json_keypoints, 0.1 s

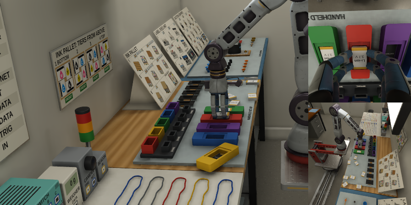R 647 -58 857, -1 0 -100, 1 100 0, 32, tips 18 -24 146, 18 24 146, -18 24 146, -18 -24 146. Base. Camera 406 1586 1506, 28 -90 -33, -96 -26 -11
{"arm": {"points": [647.8, -58.0, 976.7, 646.7, -83.7, 856.7, 647.0, -32.0, 856.8], "thumb": [18.4, -23.9, 146.2], "index": [18.4, 23.8, 146.1], "middle": [-18.4, 24.0, 146.0], "ring": [-18.4, -23.6, 146.1]}, "base": [0.0, 0.0, 0.000]}

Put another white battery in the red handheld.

{"arm": {"points": [647.9, -58.0, 974.7, 646.8, -76.1, 854.7, 647.0, -39.5, 854.8], "thumb": [18.4, -15.5, 143.4], "index": [18.4, 10.2, 141.9], "middle": [-18.4, 10.4, 142.1], "ring": [-18.4, -10.8, 142.1]}}
